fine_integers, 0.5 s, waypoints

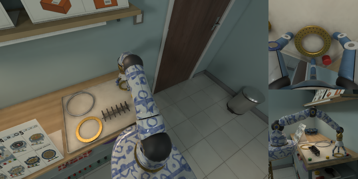R 635 -111 823, -1 0 -100, 100 2 -1, 118, tips 0 -67 146, 58 33 147, -58 33 147. Base. Camera 7 117 1600, 55 -28 -79, -46 -89 0
63484,-11119,82311,-21951,-22377,57,11794,0,-6739,14638,5792,3324,14684,-5788,3322,14676,0,0,0

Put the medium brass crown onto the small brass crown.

63505,-11113,81822,-21953,-22378,53,11815,0,-6669,14672,5739,3337,14673,-5774,3339,14663,1,1,0
